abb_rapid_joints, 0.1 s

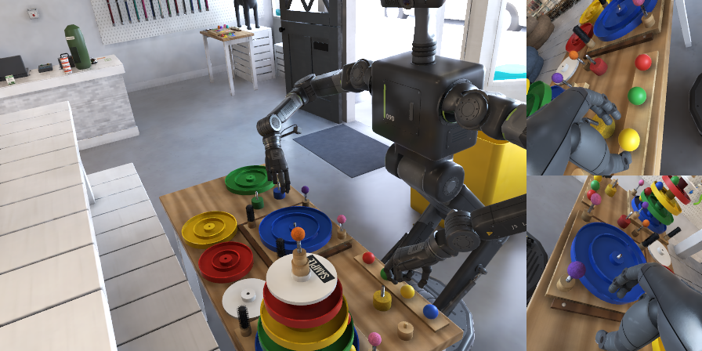R joints 24 71 -38 113 95 -56 -50, 354 -274 103, 0 0 -100, 28 96 0, 56, tips 15 11 124, 24 82 125, 6 82 125, -10 41 64, -22 39 59. L joints 20 88 -60 126 68 -22 -12, 281 287 62, 0 0 -100, -62 78 0, 47, tips 15 -16 124, 24 -77 126, 6 -78 125, -10 -40 66, -22 -39 60. Torso joints 288. Base. Camera 890 880 845, -33 -81 -48, -90 42 -10
T_ROB_R: MoveAbsJ [24.0,71.1,-38.5,112.7,95.4,-56.1,-50.3], vmax, fine, tool0;
T_ROB_R: g_MoveTo 55.5;
T_ROB_R: Set_thumb [14.8,11.3,124.2];
T_ROB_R: Set_index [23.8,81.8,125.3];
T_ROB_R: Set_middle [6.3,81.8,125.0];
T_ROB_R: Set_ring [-9.8,41.1,64.3];
T_ROB_R: Set_little [-21.6,39.3,59.4];
T_ROB_L: MoveAbsJ [20.1,87.8,-59.6,126.4,68.4,-22.3,-11.6], vmax, fine, tool0;
T_ROB_L: g_MoveTo 46.9;
T_ROB_L: Set_thumb [15.1,-15.6,124.2];
T_ROB_L: Set_index [23.8,-77.4,125.8];
T_ROB_L: Set_middle [6.0,-77.7,125.1];
T_ROB_L: Set_ring [-9.6,-39.9,66.3];
T_ROB_L: Set_little [-21.6,-39.3,59.7];
Set_torso [288.1];
Set_base [0.0,0.0,0.0];

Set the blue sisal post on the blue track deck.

T_ROB_R: MoveAbsJ [18.9,77.4,-35.4,105.7,109.2,-59.5,-71.9], vmax, fine, tool0;
T_ROB_R: Set_thumb [14.9,11.6,124.2];
T_ROB_R: Set_index [23.7,81.6,125.3];
T_ROB_R: Set_middle [6.3,81.5,124.9];
T_ROB_R: Set_ring [-9.8,41.2,65.0];
T_ROB_R: Set_little [-21.3,39.3,59.5];
T_ROB_L: MoveAbsJ [20.1,87.8,-59.6,126.4,68.3,-22.4,-11.6], vmax, fine, tool0;
T_ROB_L: g_MoveTo 47.1;
T_ROB_L: Set_thumb [15.2,-15.7,124.2];
T_ROB_L: Set_index [23.4,-78.2,125.9];
T_ROB_L: Set_middle [5.9,-77.7,125.0];
T_ROB_L: Set_ring [-9.6,-40.0,66.0];
T_ROB_L: Set_little [-21.4,-39.3,59.8];
Set_base [-0.1,0.1,0.0];
